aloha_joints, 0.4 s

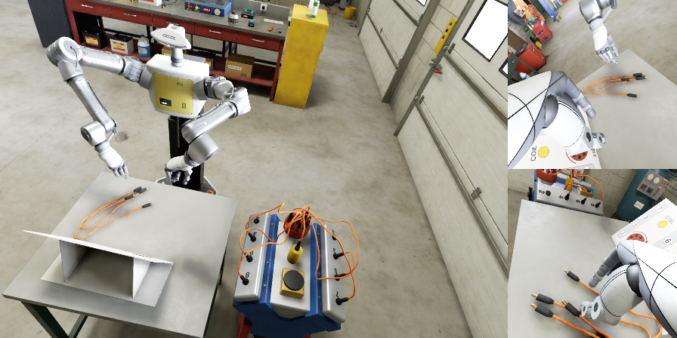R joints 117 48 -133 116 110 -2 15, 600 -85 165, -15 9 -98, 59 81 -2, 15, tips 15 29 134, 16 73 135, 7 47 80, -11 43 71. L joints 104 51 -95 55 147 -80 -68, 739 235 343, -3 4 -100, -1 100 4, 15, tips 15 -28 135, 16 -73 135, 7 -47 80, -11 -43 71. Torso joints 770. Base. Camera 1549 527 1200, -75 -1 -66, -14 98 14
[1.812, 0.892, -1.656, 0.962, 2.559, -1.398, -1.193, 0.15, 0.015, -0.028, 0.135, 0.016, -0.073, 0.135, 0.007, -0.047, 0.080, -0.011, -0.043, 0.071, 2.036, 0.842, -2.329, 2.019, 1.928, -0.030, 0.259, 0.14, 0.015, 0.029, 0.134, 0.016, 0.073, 0.135, 0.007, 0.047, 0.080, -0.011, 0.043, 0.071, 0.770, 0.000, 0.000, 0.000]

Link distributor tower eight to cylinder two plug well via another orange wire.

[1.812, 0.893, -1.657, 0.965, 2.559, -1.397, -1.192, 0.15, 0.015, -0.028, 0.134, 0.017, -0.073, 0.135, 0.007, -0.047, 0.080, -0.011, -0.043, 0.071, 1.963, 0.664, -2.466, 1.946, 2.089, 0.187, 0.107, 0.14, 0.015, 0.029, 0.134, 0.016, 0.072, 0.135, 0.007, 0.047, 0.079, -0.011, 0.043, 0.071, 0.771, 0.000, 0.000, 0.000]
